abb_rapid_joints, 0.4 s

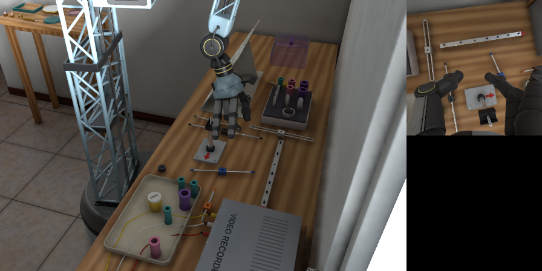R joints 21 60 -15 129 -21 -36 108, 507 -309 154, 37 -20 -91, -41 -91 3, 47, tips 0 -37 176, 30 124 158, 0 34 178, -30 125 157. Torso joints 805. Camera 499 -1422 937, -9 79 -61, 99 11 0
MoveAbsJ [21.2,60.4,-15.2,129.1,-21.3,-35.7,108.5], vmax, fine, tool0;
g_MoveTo 47.4;
Set_thumb [0.0,-36.7,175.7];
Set_index [30.3,123.8,157.9];
Set_middle [0.0,34.1,177.7];
Set_ring [-30.3,124.6,157.1];
Set_torso [805.3];

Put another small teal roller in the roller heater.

MoveAbsJ [29.2,61.1,-17.3,127.9,-21.7,-34.2,113.4], vmax, fine, tool0;
g_MoveTo 47.3;
Set_thumb [0.0,-37.1,175.6];
Set_index [30.3,124.0,157.9];
Set_middle [0.0,34.2,177.6];
Set_ring [-30.3,124.7,157.4];
